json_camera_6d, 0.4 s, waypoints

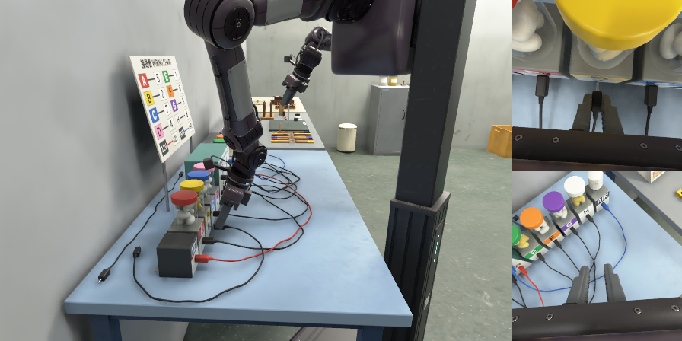R 120 -279 1411, -41 70 59, 63 -25 74, 20. L -94 137 922, -39 87 31, 5 -32 95, 13. Base. Camera 462, 0 -95 -31
{"right": {"position": [0.120, -0.279, 1.411], "rotation": [-0.659, -0.671, 0.339, 0.630, -0.247, 0.737], "gripper": 0.020}, "left": {"position": [-0.094, 0.137, 0.922], "rotation": [-0.921, -0.382, -0.076, 0.053, -0.317, 0.947], "gripper": 0.013}, "base": [0.000, 0.000, 0.000]}

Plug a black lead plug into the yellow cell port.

{"right": {"position": [0.119, -0.279, 1.411], "rotation": [-0.659, -0.670, 0.341, 0.630, -0.243, 0.738], "gripper": 0.020}, "left": {"position": [-0.103, 0.136, 0.923], "rotation": [-0.920, -0.381, -0.086, 0.043, -0.318, 0.947], "gripper": 0.000}, "base": [0.000, 0.000, 0.000]}
